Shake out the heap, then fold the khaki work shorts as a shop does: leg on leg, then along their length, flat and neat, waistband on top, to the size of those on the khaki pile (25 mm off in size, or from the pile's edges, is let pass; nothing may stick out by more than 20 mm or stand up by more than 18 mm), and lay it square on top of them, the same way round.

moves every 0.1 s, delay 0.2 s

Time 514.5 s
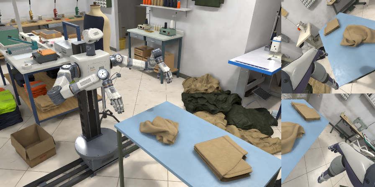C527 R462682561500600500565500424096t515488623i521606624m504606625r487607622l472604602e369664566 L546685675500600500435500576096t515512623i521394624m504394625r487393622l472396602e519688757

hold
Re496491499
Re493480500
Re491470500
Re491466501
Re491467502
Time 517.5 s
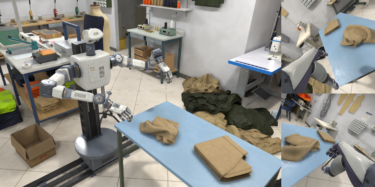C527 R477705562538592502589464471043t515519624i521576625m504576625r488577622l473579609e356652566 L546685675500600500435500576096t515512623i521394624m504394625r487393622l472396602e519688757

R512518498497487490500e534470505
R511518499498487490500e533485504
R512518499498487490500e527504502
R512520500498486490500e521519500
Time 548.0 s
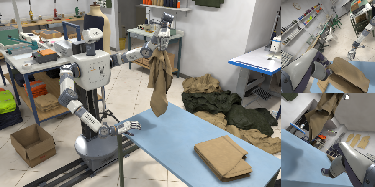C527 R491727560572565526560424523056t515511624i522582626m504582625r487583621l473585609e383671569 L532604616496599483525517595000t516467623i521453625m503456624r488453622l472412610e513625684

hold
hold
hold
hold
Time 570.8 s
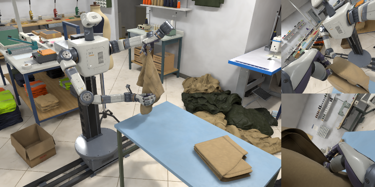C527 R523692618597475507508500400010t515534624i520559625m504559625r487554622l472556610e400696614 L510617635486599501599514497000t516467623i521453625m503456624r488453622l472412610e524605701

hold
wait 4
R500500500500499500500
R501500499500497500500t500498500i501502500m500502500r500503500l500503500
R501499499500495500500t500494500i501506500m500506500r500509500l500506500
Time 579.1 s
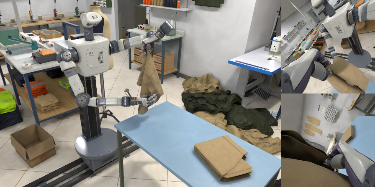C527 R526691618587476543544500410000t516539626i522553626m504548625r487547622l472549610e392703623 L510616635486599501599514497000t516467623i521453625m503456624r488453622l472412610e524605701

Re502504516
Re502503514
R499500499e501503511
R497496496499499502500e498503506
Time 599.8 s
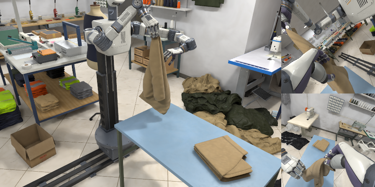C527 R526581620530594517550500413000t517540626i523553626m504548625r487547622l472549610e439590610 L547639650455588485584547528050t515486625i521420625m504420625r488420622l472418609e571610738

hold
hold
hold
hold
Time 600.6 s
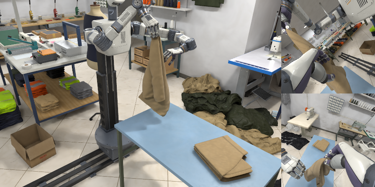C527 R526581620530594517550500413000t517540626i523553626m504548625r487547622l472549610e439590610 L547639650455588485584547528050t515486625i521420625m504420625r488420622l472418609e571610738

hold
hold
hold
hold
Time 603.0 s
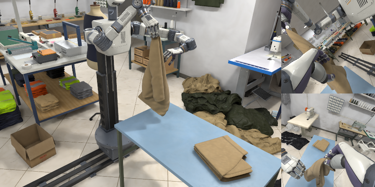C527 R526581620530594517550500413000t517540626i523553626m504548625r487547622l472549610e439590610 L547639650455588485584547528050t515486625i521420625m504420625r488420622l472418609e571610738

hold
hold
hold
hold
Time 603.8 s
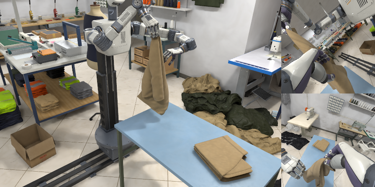C527 R526581620530594517550500413000t517540626i523553626m504548625r487547622l472549610e439590610 L547639650455588485584547528050t515486625i521420625m504420625r488420622l472418609e571610738

hold
hold
hold
hold
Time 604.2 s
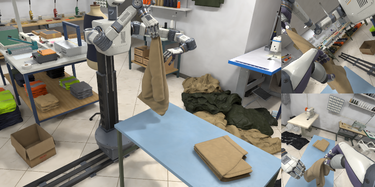C527 R526581620530594517550500413000t517540626i523553626m504548625r487547622l472549610e439590610 L547639650455588485584547528050t515486625i521420625m504420625r488420622l472418609e571610738

hold
hold
hold
hold
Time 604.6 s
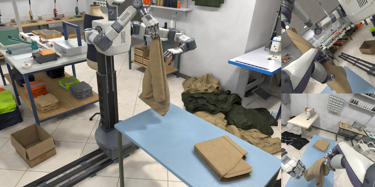C527 R526581620530594517550500413000t517540626i523553626m504548625r487547622l472549610e439590610 L547639650455588485584547528050t515486625i521420625m504420625r488420622l472418609e571610738

hold
hold
hold
hold
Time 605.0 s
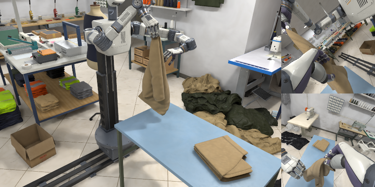C527 R526581620530594517550500413000t517540626i523553626m504548625r487547622l472549610e439590610 L547639650455588485584547528050t515486625i521420625m504420625r488420622l472418609e571610738

hold
hold
hold
hold
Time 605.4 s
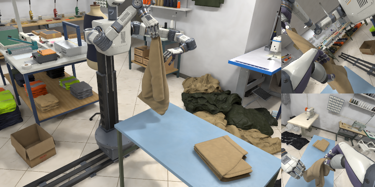C527 R526581620530594517550500413000t517540626i523553626m504548625r487547622l472549610e439590610 L547639650455588485584547528050t515486625i521420625m504420625r488420622l472418609e571610738

hold
hold
hold
hold
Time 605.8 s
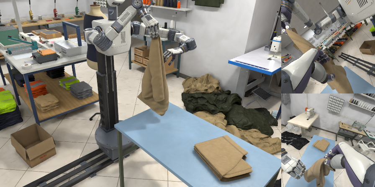C527 R526581620530594517550500413000t517540626i523553626m504548625r487547622l472549610e439590610 L547639650455588485584547528050t515486625i521420625m504420625r488420622l472418609e571610738

hold
hold
hold
hold
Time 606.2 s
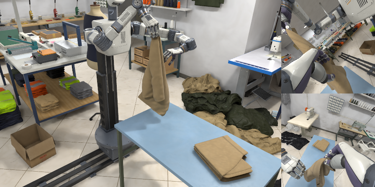C527 R526581620530594517550500413000t517540626i523553626m504548625r487547622l472549610e439590610 L547639650455588485584547528050t515486625i521420625m504420625r488420622l472418609e571610738

hold
hold
hold
hold
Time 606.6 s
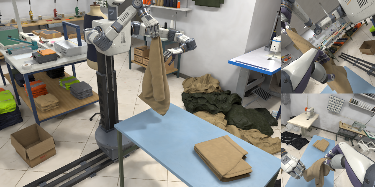C527 R526581620530594517550500413000t517540626i523553626m504548625r487547622l472549610e439590610 L547639650455588485584547528050t515486625i521420625m504420625r488420622l472418609e571610738

hold
hold
hold
hold
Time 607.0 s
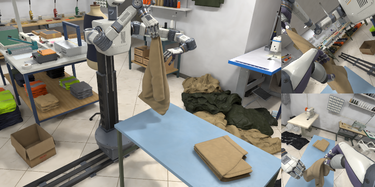C527 R526581620530594517550500413000t517540626i523553626m504548625r487547622l472549610e439590610 L547639650455588485584547528050t515486625i521420625m504420625r488420622l472418609e571610738

hold
hold
hold
hold
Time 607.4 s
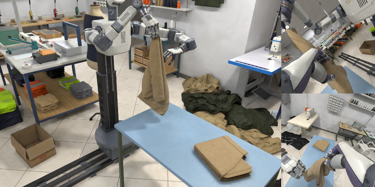C527 R526581620530594517550500413000t517540626i523553626m504548625r487547622l472549610e439590610 L547639650455588485584547528050t515486625i521420625m504420625r488420622l472418609e571610738

hold
hold
hold
hold
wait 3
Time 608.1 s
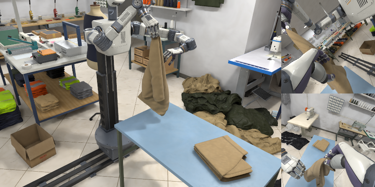C527 R526581620530594517550500413000t517540626i523553626m504548625r487547622l472549610e439590610 L547639650455588485584547528050t515486625i521420625m504420625r488420622l472418609e571610738

hold
hold
hold
hold
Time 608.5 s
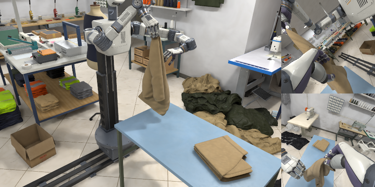C527 R526581620530594517550500413000t517540626i523553626m504548625r487547622l472549610e439590610 L547639650455588485584547528050t515486625i521420625m504420625r488420622l472418609e571610738

hold
hold
hold
hold
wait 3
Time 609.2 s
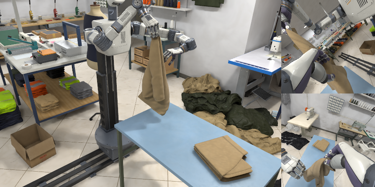C527 R526581620530594517550500413000t517540626i523553626m504548625r487547622l472549610e439590610 L547639650455588485584547528050t515486625i521420625m504420625r488420622l472418609e571610738

hold
hold
hold
hold
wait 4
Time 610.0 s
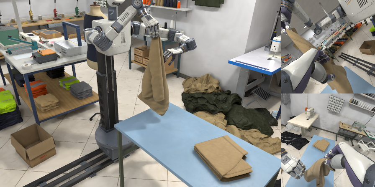C527 R526581620530594517550500413000t517540626i523553626m504548625r487547622l472549610e439590610 L547639650455588485584547528050t515486625i521420625m504420625r488420622l472418609e571610738

hold
hold
hold
hold
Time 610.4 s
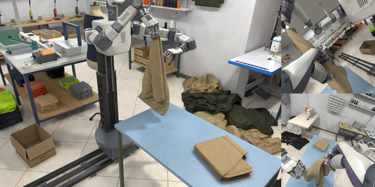C527 R526581620530594517550500413000t517540626i523553626m504548625r487547622l472549610e439590610 L547639650455588485584547528050t515486625i521420625m504420625r488420622l472418609e571610738

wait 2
R499499500500503500500e496494499 L501501504500498501500t500497500i500503500m500503500r500503500l500503500
R498499499500506500500e495490499 L502502508499497502500t500493499m500502500
R497498498500509500500e493486499 L504503515498494503500t500497500m500503500
R497498498500512500500e493483500 L505504519498493504500t500490498i500505499m500503499e503514531
R496499498500515500500e494480501 L507505523498490505500t500502500i500501500m500501500e502519537
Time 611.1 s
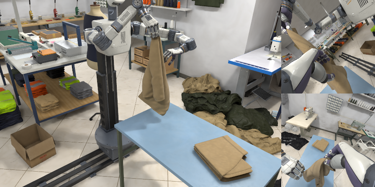C527 R526582620530594516548500412000t517540626i523553626m504548625r487547622l472549610e438588610 L547639651455588485583547529048t515484625i521422625m504422625r488421622l472420609e571610740

R495499497500518500500e495478502 L507506523498489506500e501519540
R495499496500519500500e496478504 L505506519498488508500e498519537
R495498497500517500500e497478505 L502505512498487510500e496520530
R496498497500515500500e497478505 L500505506499487513500e494522525
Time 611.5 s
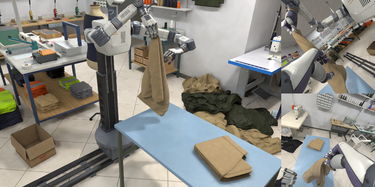C527 R524581619533594510530500405000t516540626i523553626m504548625r487547622l472549610e436581610 L550641659452584476576554537041t515481624i521425625m504424625r488423622l472421609e572616754

R496500496500513500500e496479505 L500505503500487514500e493523521
R496499496500512500500e496480505 L499506503501487516500e491524519
R496499496500512500500e496480506 L499506503501487516500e490524520
R496499497500512500500e497480507 L499506503501487516500e489523520
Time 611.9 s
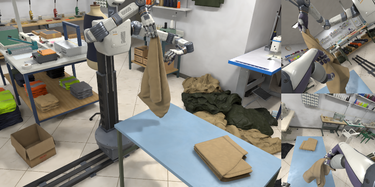C527 R523581618534594504512500401000t516540626i523553626m504548625r487547622l472549610e435573612 L550642662446577467562563547044t515483624i521424625m504424625r488423622l472421609e570624764

R496499498500512500500e498481507 L499505503501487515500e488523519
R496499498500511500500e499481508 L499505503501487515500e486523519
R496499497500512500500e499481509 L498506502501487515500e485523519
R496499497500512500500e500481510 L498506502501487516500e484523518
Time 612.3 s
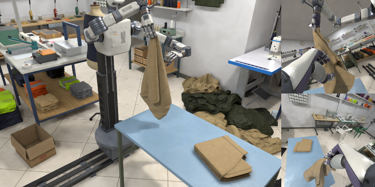C527 R522581616534594498496500400000t516540626i523553626m504548625r487547622l472549610e434566614 L549644662437566458539573556044t515483624i521424625m504424625r488423622l472421609e566633771

R497498497500512500500e500481511 L498505502501487516500e482523518
R497499497500512500500e501481511 L497505502500487516500e480524517
R497499498500512500500e501482512 L497506501500487515500e479524516
R496499498500511500500e502483512 L496505501501487515500e478524515
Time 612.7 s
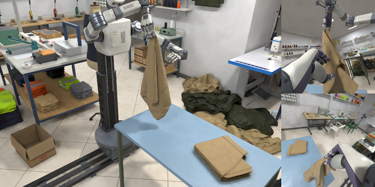C527 R520581614534594493480500402000t516540626i523553626m504548625r487547622l472549610e433559618 L549646662433553448513577562044t515483624i521424625m504424625r488423622l472421609e560641778

R496499497500511500500e502483513 L496505500501487515500e476525514
R497499497500512500500e503483513 L495505500501487516500e473525512
R497499498500512500500e504483514 L495505500500487516500e471525510
R497499498500512500500e505484515 L495504500501487516500e470525510
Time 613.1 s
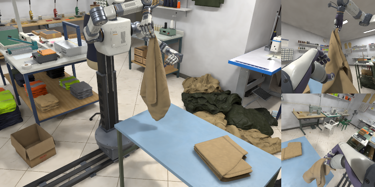C527 R519581613532594487464500407000t516540626i523553626m504548625r487547622l472549610e434552622 L548647662434539435484576562044t515483624i521424625m504424625r488423622l472421609e552650784

R497499498500512500500e505485515 L495505499501487515500e469524508
R497499498500512500500e506486516 L494504498501487515500e469523506
R497499498500512500500e506487516 L493504498501487515500e467522505
R497499498500512500500e507489516 L493504498501487515500e467521504
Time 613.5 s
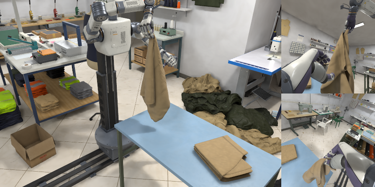C527 R518581612530594483450500414000t516540626i523553626m504548625r487547622l472549610e436546628 L546649662439526425458570558044t515483624i521424625m504424625r488423622l472421609e541660788

R498498498500512500500 L492504498501487516500e468518503
R498499498500512500500e509493513 L492504497500487516500e470516502
R498499498500511500500e509493514 L491503496500487516500e471514500
R498499498500512500500 L491503495501487515500e475512499
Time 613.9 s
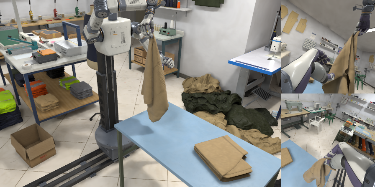C527 R517581611526594478437500423000t516540626i523553626m504548625r487547622l472549610e438542633 L544650661449516416436558550044t515483624i521424625m504424625r488423622l472421609e529668790

R498499499500512500500 L490502495501487515500
R498500498500512500500 L489503494501487515500
R499500498500512500500 L488502493501487516500
R499500498500512500500 L487502493501487515500e476512490
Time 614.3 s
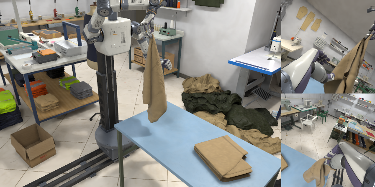C527 R516581610523594474425500433000t516540626i523553626m504548625r487547622l472549610e442541637 L541651659462507408418543538044t515483624i521424625m504424625r488423622l472421609e519672790

R499499499500511500500e510499510 L487502492501487515500e471514486
R498499499500511500500e510497513 L486502491501487515500e466515481
R498498499499511499500 L486501491501488515500e466513479
R498499500499511500500e510501509 L487501491501489514500e467511479
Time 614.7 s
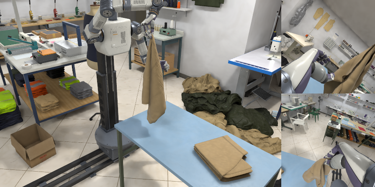C527 R515582609518594472416500446000t516540626i523553626m504548625r487547622l472549610e446542639 L537652656478502403405524522044t515483624i521424625m504424625r488423622l472421609e510677786

R500499500500509500500 L488500492501491512500e474508481
R500499499500507500500e508499509 L491500493500493509500e484505485
R500499500500505500500 L493500495500494506500e492503489
Le497501494
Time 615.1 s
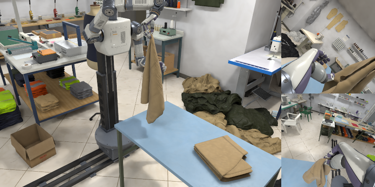C527 R515581608514594469409500458000t516540626i523553626m504548625r487547622l472549610e450542643 L533652652492500400400506508044t515483624i521424625m504424625r488423622l472421609e498681778

R500499501 L498500500500499501500
L500500500
hold
hold
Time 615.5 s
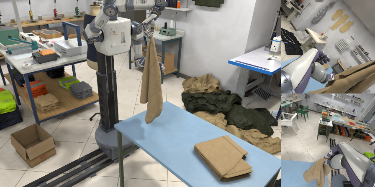C527 R515581608513594468408500462000t516540626i523553626m504548625r487547622l472549610e452542645 L531652651497500400400500503044t515483624i521424625m504424625r488423622l472421609e496682775

hold
hold
hold
hold
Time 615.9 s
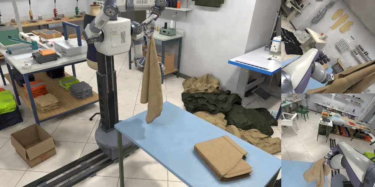C527 R515581608513594468408499462000t516540626i523553626m504548625r487547622l472549610e452542645 L531652651497500400400500503044t515483624i521424625m504424625r488423622l472421609e496682775

hold
hold
hold
hold
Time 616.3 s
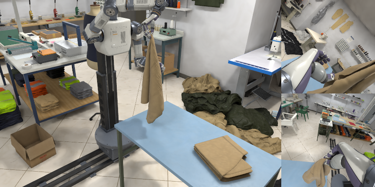C527 R515581608513594468408499462000t516540626i523553626m504548625r487547622l472549610e452542645 L531652651497500400400500503044t515483624i521424625m504424625r488423622l472421609e496682775

hold
hold
hold
hold
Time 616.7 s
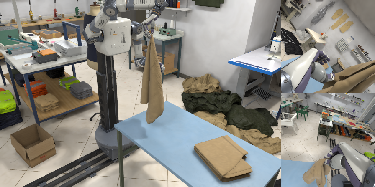C527 R515581608513594468408499462000t516540626i523553626m504548625r487547622l472549610e452542645 L531652651497500400400500503044t515483624i521424625m504424625r488423622l472421609e496682775

hold
hold
hold
hold
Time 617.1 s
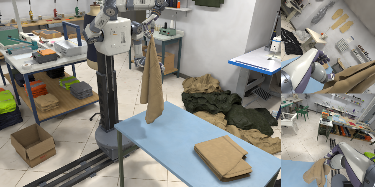C527 R515581608513594468408499462000t516540626i523553626m504548625r487547622l472549610e452542645 L531652651497500400400500503044t515483624i521424625m504424625r488423622l472421609e496682775

hold
hold
hold
hold
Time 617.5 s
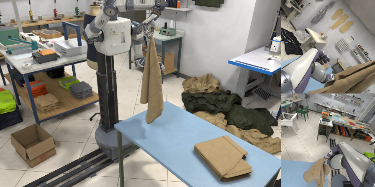C527 R515581608513594468408499462000t516540626i523553626m504548625r487547622l472549610e452542645 L531652651497500400400500503044t515483624i521424625m504424625r488423622l472421609e496682775

hold
hold
hold
hold
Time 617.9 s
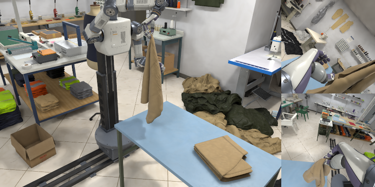C527 R515581608513594468408499462000t516540626i523553626m504548625r487547622l472549610e452542645 L531652651497500400400500503044t515483624i521424625m504424625r488423622l472421609e496682775

hold
hold
hold
hold
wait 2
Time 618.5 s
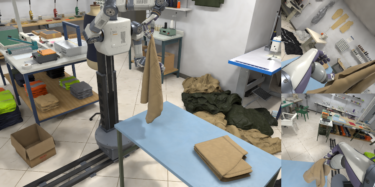C527 R515581608513594468408499462000t516540626i523553626m504548625r487547622l472549610e452542645 L531652651497500400400500503044t515483624i521424625m504424625r488423622l472421609e496682775

hold
hold
hold
hold
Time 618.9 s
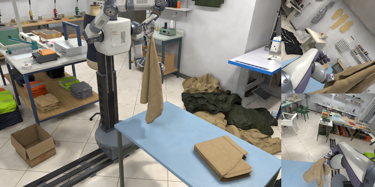C527 R515581608513594468408499462000t516540626i523553626m504548625r487547622l472549610e452542645 L531652651497500400400500503044t515483624i521424625m504424625r488423622l472421609e496682775

hold
hold
hold
hold
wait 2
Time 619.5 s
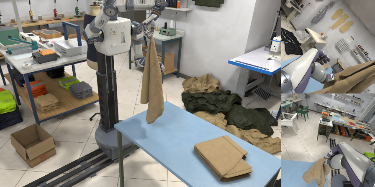C527 R515581608513594468408499462000t516540626i523553626m504548625r487547622l472549610e452542645 L531652651497500400400500503044t515483624i521424625m504424625r488423622l472421609e496682775

hold
hold
hold
hold
